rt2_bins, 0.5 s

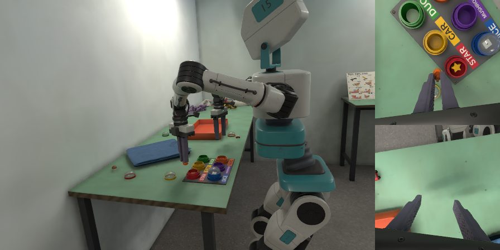R 350 -289 65, 0 1 -100, 32 95 1, 73. L 451 121 77, 0 0 -100, -83 56 0, 13. Base. Camera 104 1090 485, 30 -92 -24, -95 -29 -9

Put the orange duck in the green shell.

0 110 36 127 127 127 107 110 107 68 128 129 129 201 237 128 128 128
